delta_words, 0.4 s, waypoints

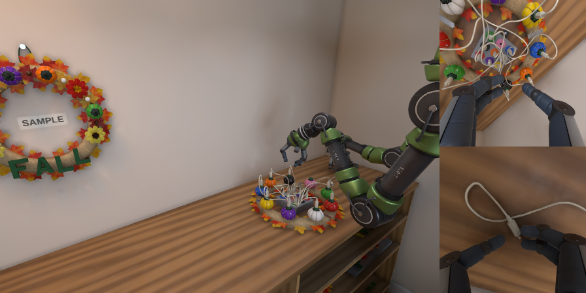R 714 615 1369, 2 100 3, -52 4 -85, 22, tips 0 -20 129, 12 20 131, -12 19 131. L 315 399 974, -10 95 31, -90 -22 38, 30, tips 0 24 145, 12 -23 147, -12 -23 146. Base. Camera 630, -1 31 95, 100 3 0

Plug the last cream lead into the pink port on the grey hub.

R left 3 up 25 near 1 ccw 12 open 1t500500500i500500500m500501501 L right 0 open 1t500500500i500500500m500500500 B500500500
